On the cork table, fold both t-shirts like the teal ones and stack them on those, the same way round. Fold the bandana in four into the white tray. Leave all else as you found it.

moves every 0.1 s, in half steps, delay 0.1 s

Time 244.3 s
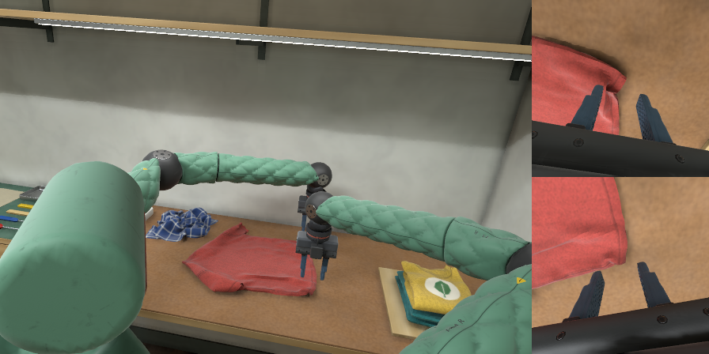C520 R545653463500600500599500485045e615574360 L552652525500600500599500485045e430587487

R496498499 L496500499
L496498499
hold
hold
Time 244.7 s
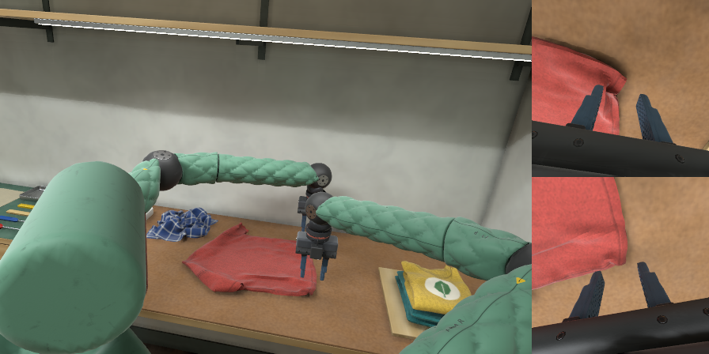C520 R545653463500600500599500485045e615574360 L552653525500600500599500485045e430587487

R499512498500500502495 L496512501500500502495
R497526497501500504500 L495526505501500504500
R499534498501500504500 L494534507501500504500
R499530498501500504500 L494530507501500504500
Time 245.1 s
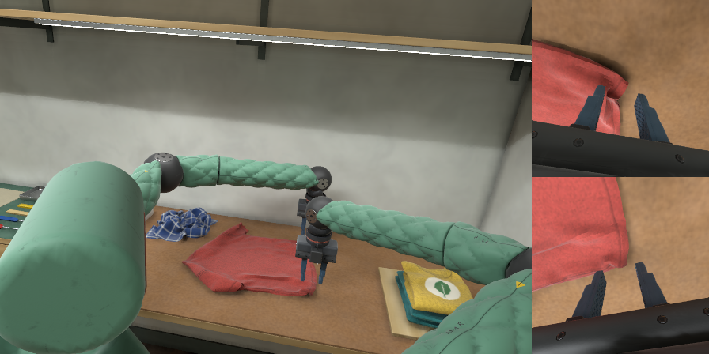C520 R545657463498600500599502486040e615576360 L551657526498600500599502485040e431589487

R499526498 L493526504
R499522498e499518512 L496522501
R499520498 L496520499
R496518499 L498518500
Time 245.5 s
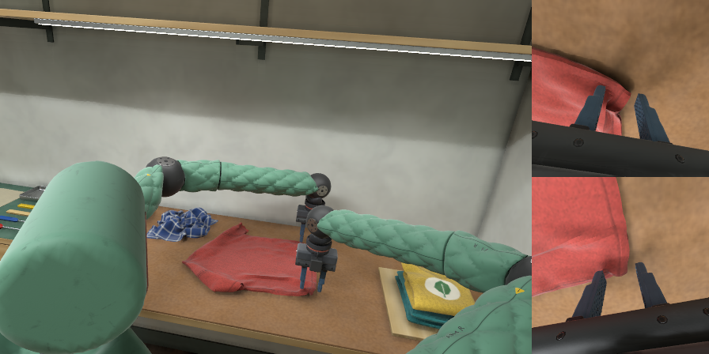C520 R545663462497600500599503486040e616580360 L550663527496600501599504485040e432592488

R498512500 L498512500
hold
hold
R497496497
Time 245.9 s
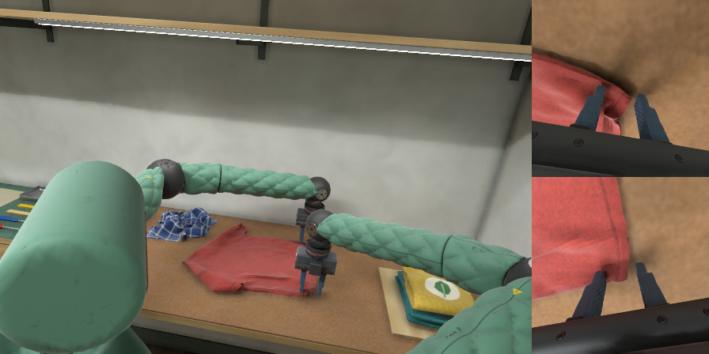C520 R545666463497600500599503486040e616581361 L551666527496600501599504485040e432594488

hold
hold
L499496498
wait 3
R496500499 L498500500
R498504500 L498504500e519512496
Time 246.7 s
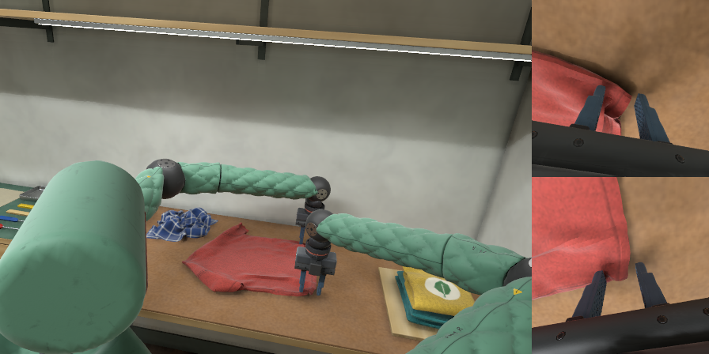C520 R545666462497600501599503486040e616581361 L550665527497600501599504485040e432594488

R499506498 L498508500
R499506498 L498506500
R498506500 L497508497
R498506500 L496506499
